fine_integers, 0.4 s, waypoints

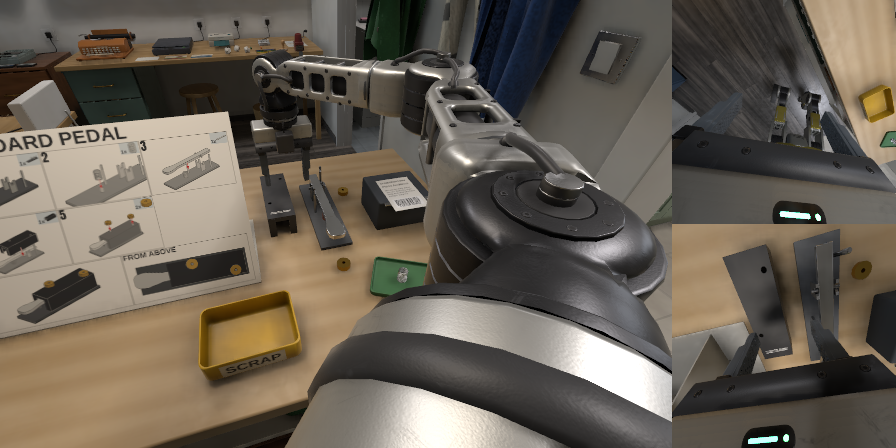R 455 -529 101, 0 0 -100, -71 -71 0, 72. L 367 168 315, 0 0 -100, 0 -100 0, 110. Base. Head -61 40. Camera 82 -74 452, 37 -67 -64, -87 -49 0
45521,-52923,10125,29027,-11978,82,7161,36734,16822,31475,31414,22,-5,11000,0,0,0,-10635,6967

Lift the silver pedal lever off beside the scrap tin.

37828,-54811,9681,29027,-11985,54,2994,36709,16787,31496,31418,21,6,11000,-1,1,-2,-10629,6966
